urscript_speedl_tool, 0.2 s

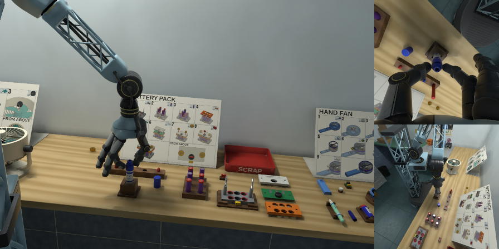R -170 531 1010, -1 100 0, -86 0 -51, 26, tips 0 -25 176, 30 95 177, 0 24 178, -30 98 175. Camera 654, 2 35 94, 100 -6 0

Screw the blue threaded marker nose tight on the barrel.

speedl(in_tool([-0.047, -0.015, -0.095, 0.00, 0.00, -0.05]), a=5)
rq_move(191)
set_thumb([0.000, -0.036, 0.000])
set_index([0.000, 0.062, -0.031])
set_middle([0.000, 0.029, 0.000])
set_ring([0.000, 0.053, -0.031])
